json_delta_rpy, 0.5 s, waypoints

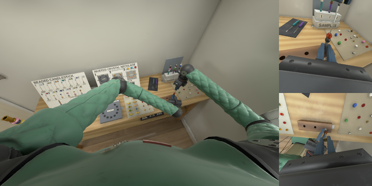R 615 -357 189, 0 0 -100, 53 -85 0, 12. L 604 -355 73, 92 -20 -33, -21 -98 0, 10. Base. Camera 133 -10 847, 56 -2 -83, -4 -100 0

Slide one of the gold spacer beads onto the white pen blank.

{"right": {"position": {"x": -2.2, "y": -0.7, "z": -5.5}, "grip": 0.08}, "left": {"position": {"x": -0.6, "y": 0.1, "z": -2.8}, "rotation": {"roll": 0.2, "pitch": 0.6, "yaw": 0.0}, "grip": 0.00}}
